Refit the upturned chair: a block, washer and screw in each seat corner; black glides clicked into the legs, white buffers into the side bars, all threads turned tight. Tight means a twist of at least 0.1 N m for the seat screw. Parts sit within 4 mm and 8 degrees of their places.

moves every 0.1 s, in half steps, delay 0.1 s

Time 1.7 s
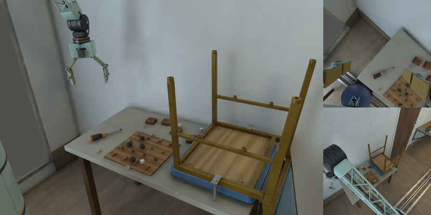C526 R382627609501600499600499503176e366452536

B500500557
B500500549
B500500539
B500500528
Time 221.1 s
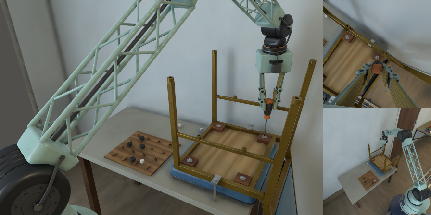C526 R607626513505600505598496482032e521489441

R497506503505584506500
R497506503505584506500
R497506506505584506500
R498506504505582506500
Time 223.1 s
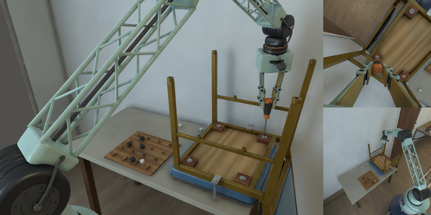C526 R607626517505599510401503516032e522490441

R501506499503524503500
R501506501500506500500
hold
hold
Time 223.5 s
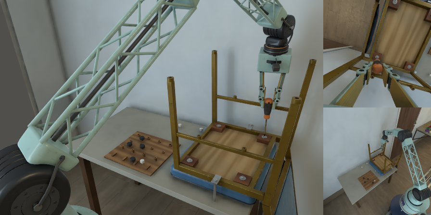C526 R608626516505599510408500540032e522490440

R500502500
R500494500
R499492501500492500500
R499490501499476499500
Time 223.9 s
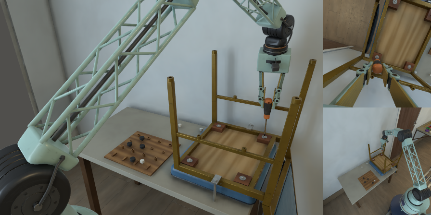C526 R608626516505599510408501540032e522490441

R499496501497460497500
R496498501497450497500
R494500500496438496500
R494500500497428494500
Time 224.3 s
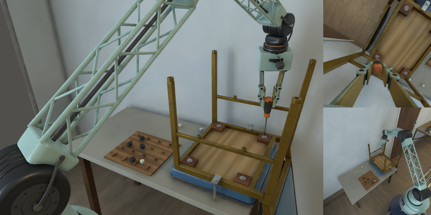C526 R607625517504599510401503513032e522490441

R496500498497422494500
R494500497496420496500
R494500497495422494500
R494500497495422494500
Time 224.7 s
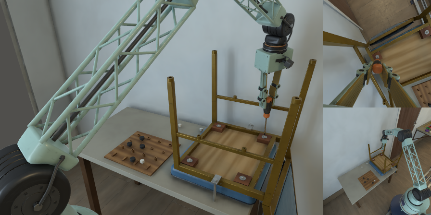C526 R606625516503600509410507456032e522490441

R496500496495420494500
R499500496496420496500
R499500496497422494500
R499500493497422494500
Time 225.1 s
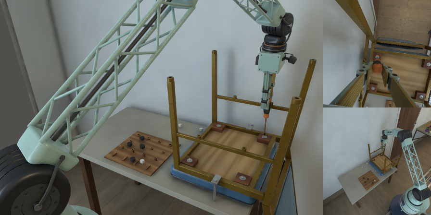C526 R605625516502600508452508413032e521490441

R499498493496422493500
R500500494495420494500
R502500496495420494500
R503500494495420494500
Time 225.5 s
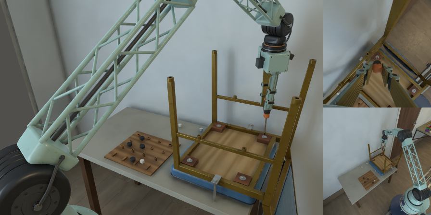C526 R605625514503600507510506401032e521489441

R502500496496422493500
R502500496496422493500
R504500496496420493500
R506498497495420494500
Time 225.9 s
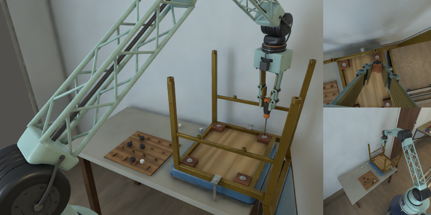C526 R606625513504600505566501424032e521489441

R506500497496422496500
R506500497496422496500
R506498497496420493500
R506498500496420493500
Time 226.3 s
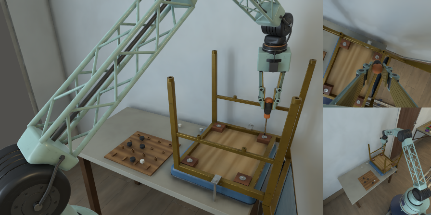C526 R607625513505600505597497476032e521489441

R504498502496422493500
R506500503497422494500
R504500502497420494500
R504500502497420494500
